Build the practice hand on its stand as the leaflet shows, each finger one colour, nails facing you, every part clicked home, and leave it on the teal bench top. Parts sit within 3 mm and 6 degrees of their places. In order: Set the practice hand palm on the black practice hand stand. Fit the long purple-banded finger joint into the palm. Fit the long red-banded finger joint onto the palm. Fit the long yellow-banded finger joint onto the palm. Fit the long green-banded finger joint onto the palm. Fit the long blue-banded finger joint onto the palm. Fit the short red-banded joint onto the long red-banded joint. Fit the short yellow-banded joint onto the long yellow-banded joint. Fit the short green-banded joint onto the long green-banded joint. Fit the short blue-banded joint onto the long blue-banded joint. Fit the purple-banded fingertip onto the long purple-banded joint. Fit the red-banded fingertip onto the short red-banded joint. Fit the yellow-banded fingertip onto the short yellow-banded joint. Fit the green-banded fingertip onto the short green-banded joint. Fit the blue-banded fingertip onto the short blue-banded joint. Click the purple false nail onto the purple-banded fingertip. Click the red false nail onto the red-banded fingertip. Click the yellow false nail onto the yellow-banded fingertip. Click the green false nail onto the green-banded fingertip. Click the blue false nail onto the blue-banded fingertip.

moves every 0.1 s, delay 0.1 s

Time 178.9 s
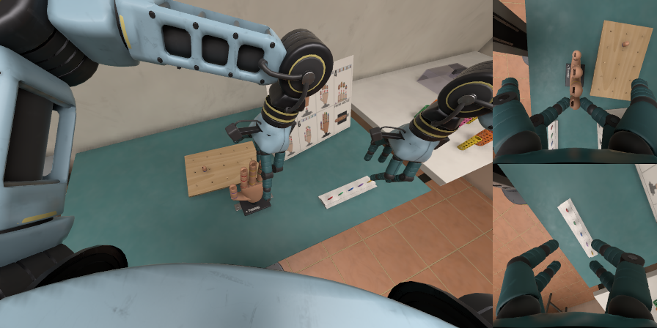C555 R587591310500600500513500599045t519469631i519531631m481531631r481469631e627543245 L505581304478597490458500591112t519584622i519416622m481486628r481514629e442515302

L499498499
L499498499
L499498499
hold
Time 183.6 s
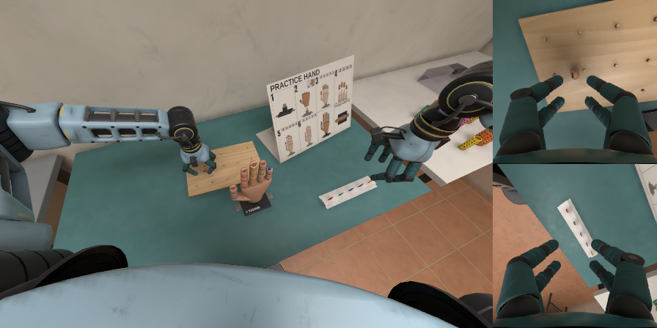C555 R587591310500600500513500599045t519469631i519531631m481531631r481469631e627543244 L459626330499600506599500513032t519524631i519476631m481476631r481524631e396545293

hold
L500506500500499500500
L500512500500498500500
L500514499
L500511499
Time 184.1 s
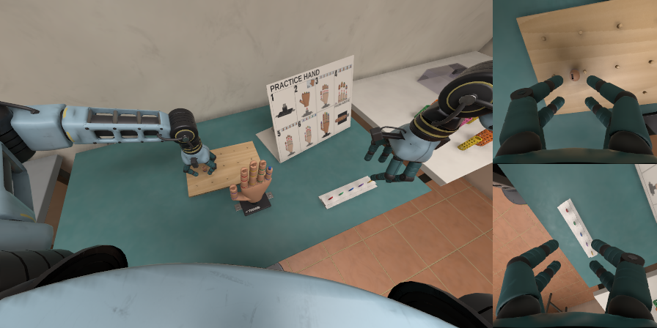C555 R587591310500600500513500599045t519469631i519531631m481531631r481469631e627543244 L459628331499600506599500515032t519524631i519476631m481476631r481524631e396546294

L500509499
L500509499
hold
L499503499
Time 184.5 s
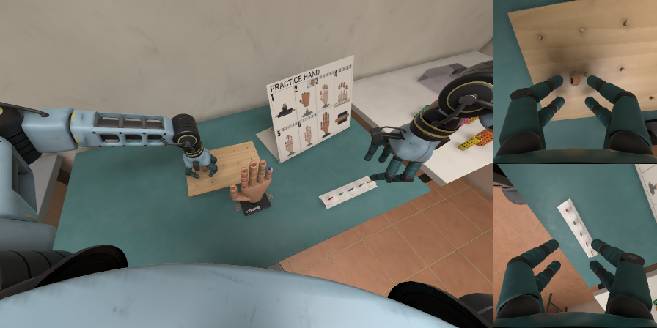C555 R587591310500600500513500599045t519469631i519531631m481531631r481469631e627543244 L459632330499600506599500515032t519524631i519476631m481476631r481524631e397548294

hold
hold
hold
Lt500495500i500505500m500504500r500496500
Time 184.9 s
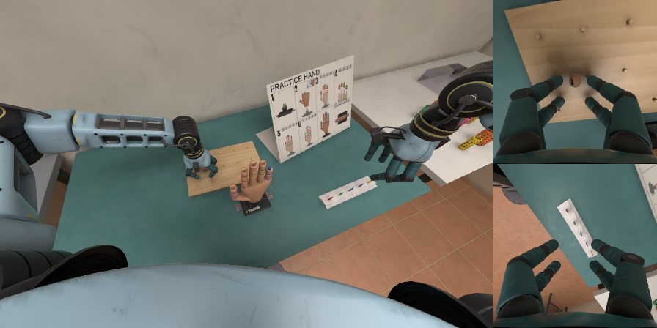C555 R587591310500600500513500599045t519469631i519531631m481531631r481469631e627543244 L459633330499600506599500515032t519524631i519476631m481476631r481524631e397548294

hold
Lt500495500i500505500
Lt500495500i500505500m500504501r500496501
Lt500495500i500505500m500504501r500496501
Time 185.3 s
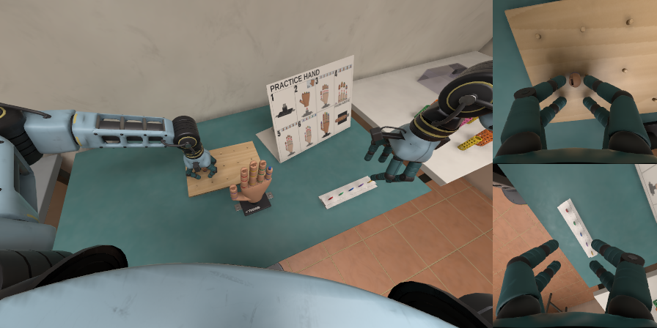C555 R587591310500600500513500599045t519469631i519531631m481531631r481469631e627543244 L459633330499600506599500515022t519519631i519480631m481479631r481520631e397548294

Lt500495500i500505500m500504500r500496500
Lt500494500i500505500m500505500r500494500
Lt500499500i500501500m500506500r500494500
Lr500495500
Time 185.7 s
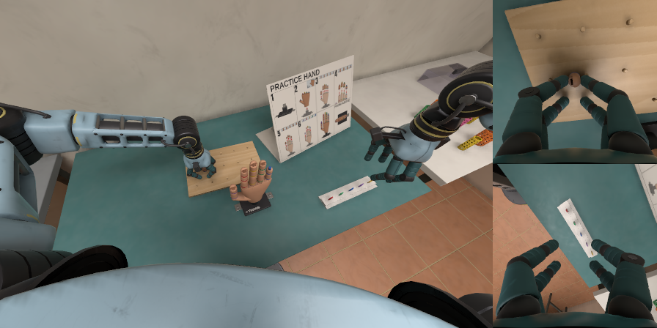C555 R587591310500600500513500599045t519469631i519531631m481531631r481469631e627543244 L459633330499600506599500515014t519514632i519484632m481484631r481515631e397548294

Li500500499m500505500r500494500
Lm500506500r500494500
Lm500506500r500495500
Lm500506500r500495500
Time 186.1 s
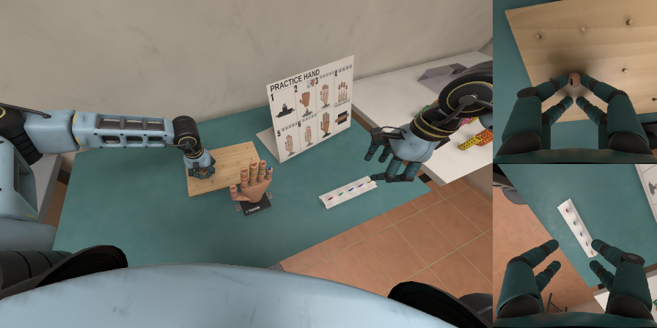C555 R587591310500600500513500599045t519469631i519531631m481531631r481469631e627543244 L459633330499600506599500515015t519515632i519483631m481491631r481509631e397548294

Lt500497499i500503499m500503499r500497499
Lt500494497i500508497m500506496r500493496
Lt500493498i500509497m500507496r500492496
Li500509497
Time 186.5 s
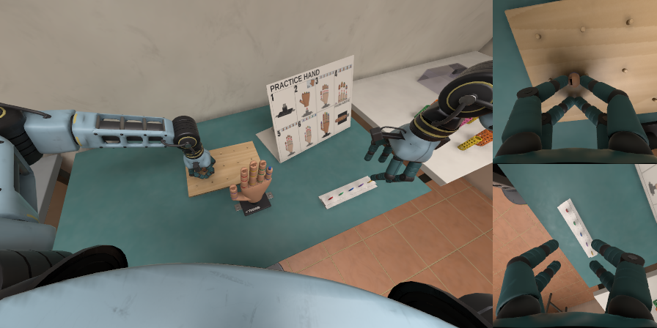C555 R587591310500600500513500599045t519469631i519531631m481531631r481469631e627543244 L459633330499600506599500515013t519513631i519484631m481493631r481506631e397548294

hold
hold
hold
L501488499500499500500t500489495i500519493m500516492r500484492
L503474499500497500500t500480490i500531484m500527482r500473482
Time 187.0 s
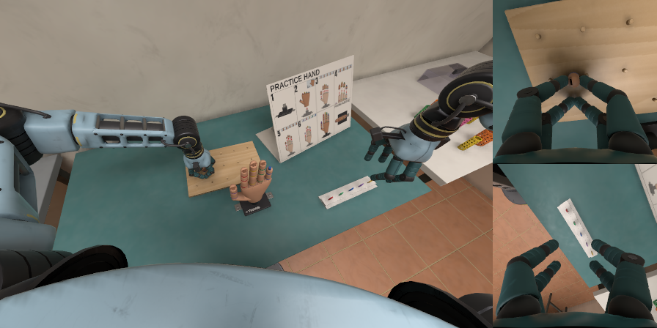C555 R587591310500600500513500599045t519469631i519531631m481531631r481469631e627543244 L459633330499600506599500515013t519513631i519484631m481494631r481506631e397548294

L514458498500489500500t500474485i500538476m500534474r500466473e505482503
L527448497500480500500e517476511
L541442497500470500500m500534474e528474518
L551441497500465500500t500476486i500538475
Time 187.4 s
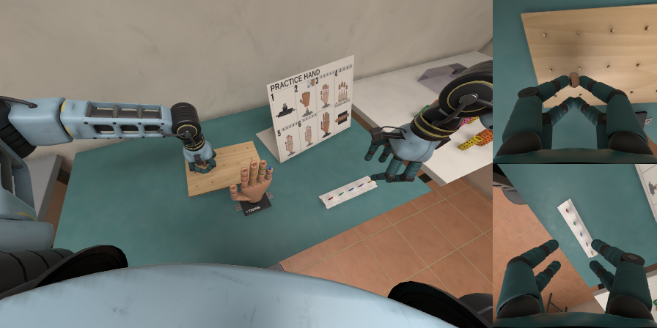C555 R587591310500600500513500599045t519469631i519531631m481531631r481469631e627542244 L464620330499600506596499527010t519511630i519485631m481495630r481504630e398543295

L555444497499462500500
L555446497499461500500
L553448497499461500500
L552450498500461500500
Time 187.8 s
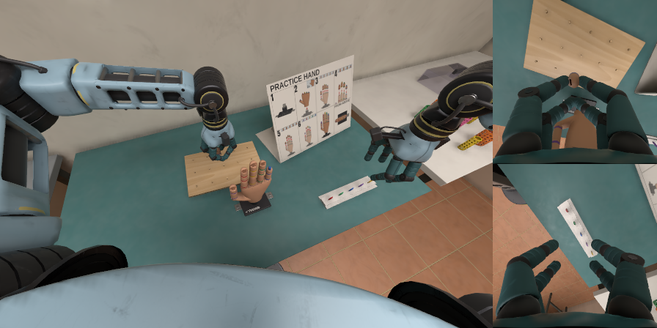C555 R587591310500600500513500599045t519469631i519531631m481531631r481469631e627542244 L482600330496600505575500566010t519511630i519485631m481495630r481504630e412534303

L551451497500461500500
L551452494500461500500
L550456486500462499500e550474497
L547463477501464499500e546475493
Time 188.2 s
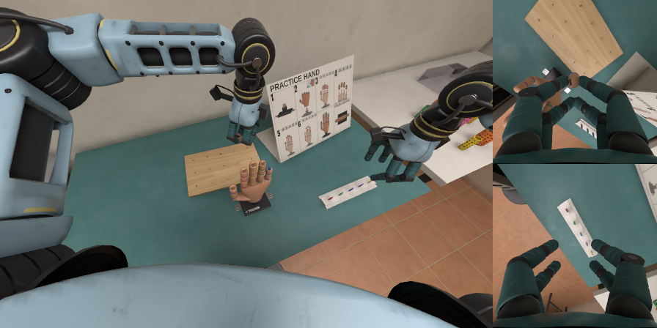C555 R587591309500600500513500599045t519469631i519531631m481531631r481469631e627542244 L500583329493600502535501594010t519511630i519485631m481495630r481504630e430526306

L542475466501466499500e538480492
L535488458500469499500
L526504458500475499500
L518516465500481500500
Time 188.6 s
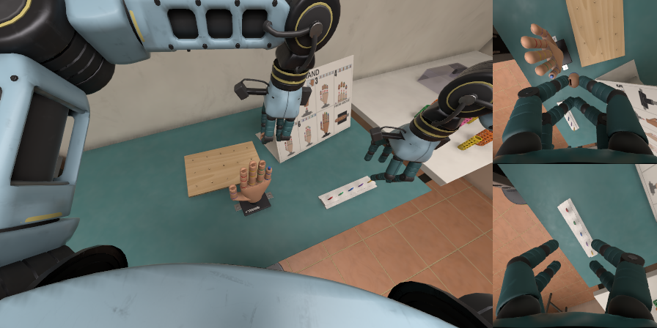C555 R587591309500600500513500599045t519469631i519531631m481531631r481469631e626542244 L516573319493600500493500600010t519511630i519485631m481495630r481504630e445518304

L510522479500489500500
L504522490
L500514497
hold
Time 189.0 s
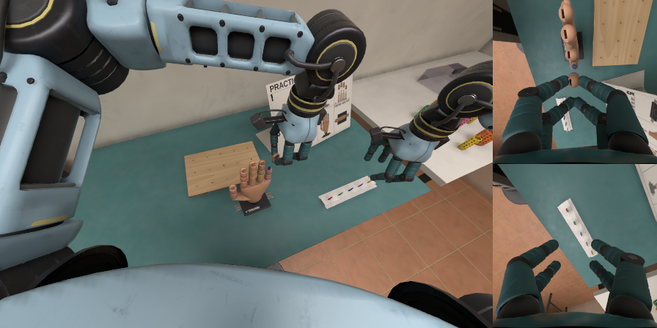C555 R587591310500600500513500599045t519469631i519531631m481531631r481469631e626542244 L522579310493600499476499597010t519511630i519485631m481495630r481504630e449518303

L498501499500500499500
hold
hold
L495501499499501499500
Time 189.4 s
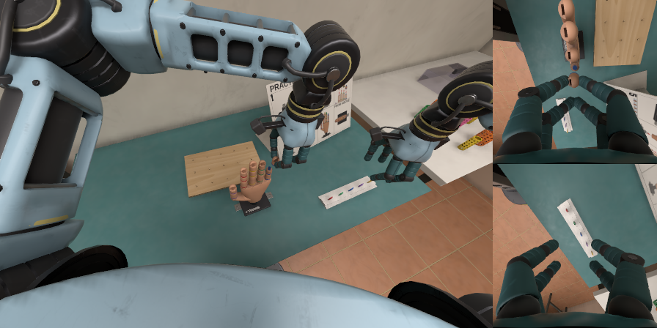C555 R587591310500600500513500599045t519469631i519531631m481531631r481469631e626543244 L522581310494600499476500597010t519511630i519485631m481495630r481504630e449519304

L491503498498501499500
L490505498497502499500
L492507499
L495508499498501499500
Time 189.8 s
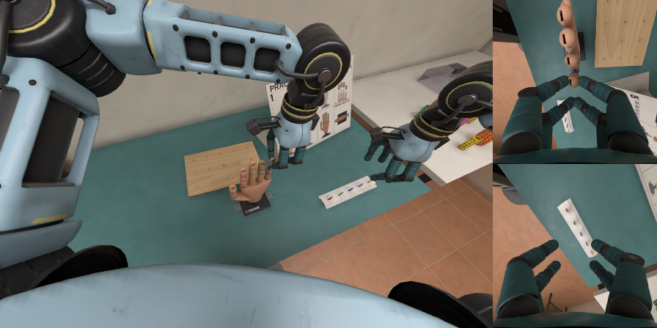C555 R587591310500600500513500599045t519469631i519531631m481531631r481469631e626543244 L520582309495600497477502597010t519511630i519485631m481495630r481504630e447519304

L498508499
L499507499t500477487i500538474
L499507499
L499507499
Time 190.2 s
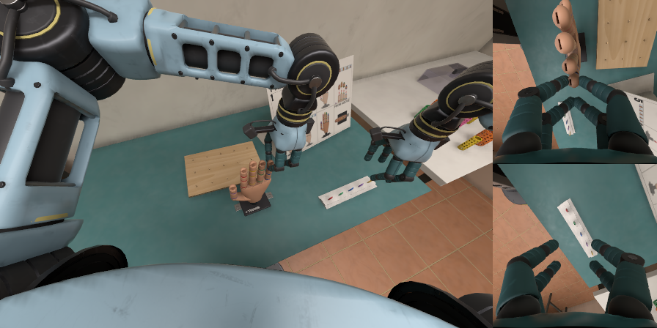C555 R587591310500600500513500599045t519469631i519531631m481531631r481469631e626543244 L519585310496600495478504597010t519511630i519485631m481495630r481504630e446521305

L499508499
L499509499
L499510499
L499509500
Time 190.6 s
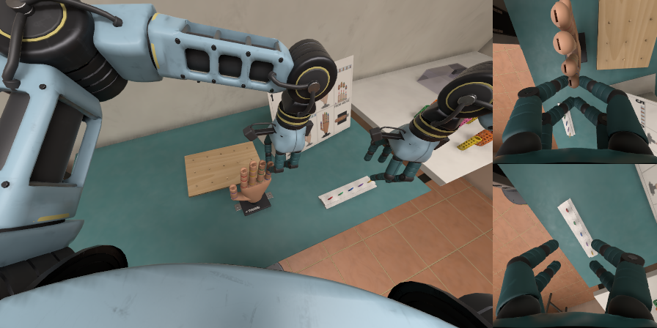C555 R587591310500600500513500599045t519469631i519531631m481531631r481469631e627543245 L519586310495600495478504597010t519511630i519485630m481495630r481504630e446522306

L499508500
hold
hold
L498503499t500476487i500537476
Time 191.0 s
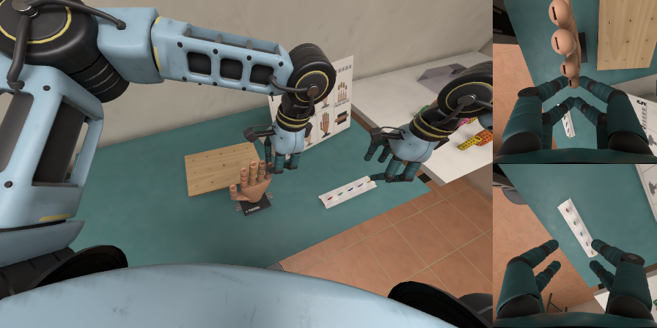C555 R587591310500600500513500599045t519469631i519531631m481531631r481469631e627543245 L519587310495600495478504597010t519511629i519485630m481495630r481504630e446522306

L498500499
L499500499
L499500499
hold
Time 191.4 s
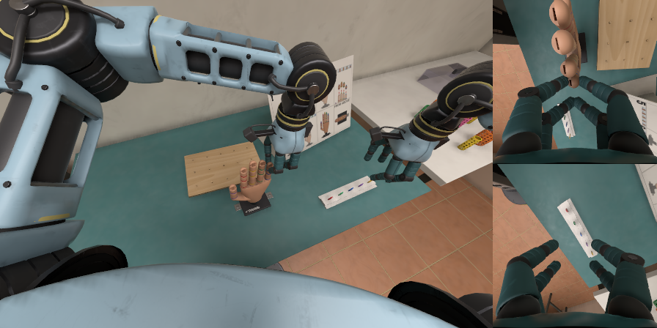C555 R587591310500600500513500599045t519469631i519531631m481531631r481469631e626542244 L519587310495600495478504597010t519511630i519485630m481495630r481504630e446522306

hold
Lt500481491i500530484m500527482r500473482
Lt500493497i500511496m500510495r500490495
Lt500501500i500499500m500499500r500501500
Lt500503500i500497500m500497500r500503500
Lt500505500i500495500m500495500r500505500
Lt500513500i500488499m500485500r500516500
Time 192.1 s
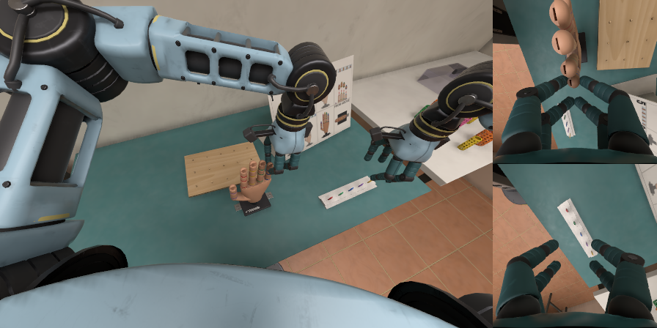C555 R587591310500600500513500599045t519469631i519531631m481531631r481469631e626543244 L519587309495600495478504597015t519514630i519482631m481492630r481507630e446522306

Lt500512501i500490500m500485501r500516501
Lt500506501i500496500
Lm500494500r500507500
Li500502500m500497500
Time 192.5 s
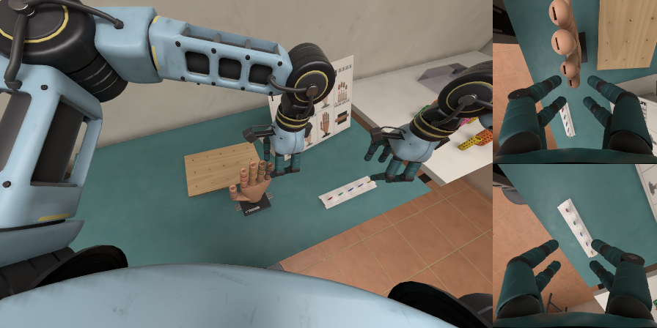C555 R587591310500600500513500599045t519469631i519531631m481531631r481469631e626543244 L519587309496600495478504597035t519525631i519474631m481478631r481522631e446522306

hold
hold
R499490499 L499488499
R500481500500502500500 L498475499501500500500
R502482502500508501500 L493459500
